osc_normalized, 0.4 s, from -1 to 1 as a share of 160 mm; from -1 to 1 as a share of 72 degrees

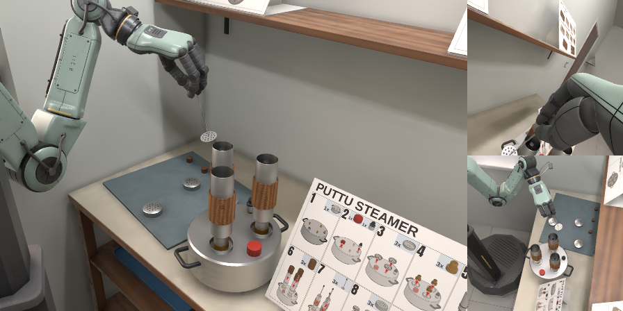R 199 -470 439, -6 -40 -91, -64 -69 35, 1, tips 20 47 148, 27 67 150, 5 69 150, -16 63 145. Base. Camera -641 -213 752, 80 -35 -49, -38 -92 3

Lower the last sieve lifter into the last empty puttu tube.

[-0.563, 0.128, 0.249, -0.066, -0.012, -0.240, 1.00, 0.000, 0.000, 0.000, 0.000, 0.000, 0.000, 0.001, -0.007, -0.004, 0.000, 0.000, 0.000, 0.000, 0.000, 0.000]
